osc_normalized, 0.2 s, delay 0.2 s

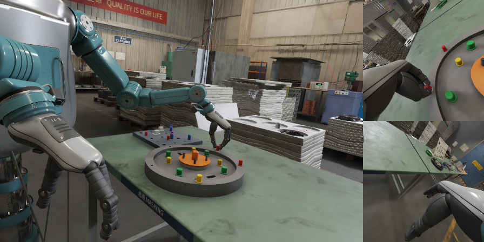R 473 -206 137, 0 0 -100, 100 0 0, 96, tips 15 -12 123, 21 106 124, 4 106 125. L 559 453 65, 0 -1 -100, -99 -17 0, 5, tips 16 -35 124, 24 -56 126, 6 -54 126. Base. Camera 693 -434 342, -31 93 -21, 94 34 9

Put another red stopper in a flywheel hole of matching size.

[0.000, 0.000, 0.000, 0.000, 0.000, 0.000, -1.00, 0.000, 0.000, 0.000, 0.000, 0.000, 0.000, 0.000, 0.000, 0.000, -0.001, 0.004, 0.000, 0.000, 0.000, 0.000, 0.77, 0.000, 0.013, 0.000, 0.001, -0.008, 0.001, 0.000, -0.007, -0.001, 0.000, 0.000, 0.000]
